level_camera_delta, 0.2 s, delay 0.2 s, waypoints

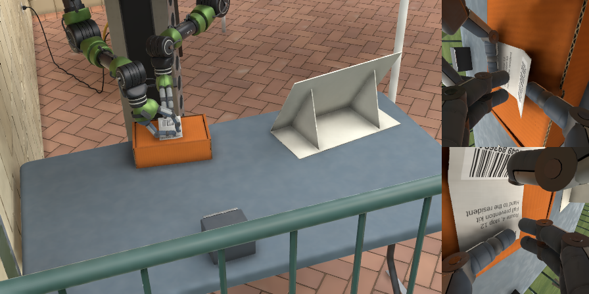R -208 1036 1611, 73 69 1, 66 -70 28, 3, tips 0 -8 144, 12 12 147, -12 12 146. L -231 1026 1693, 11 62 -78, -9 79 61, 17, tips 0 19 146, 12 -15 147, -12 -15 146. Base. Camera 1876, -3 57 82, 100 5 0

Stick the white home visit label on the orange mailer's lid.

R500513502501500501538t500462506i500500500m500500500 L497501522500500500498t500498499i500500500m500500500 B501500499
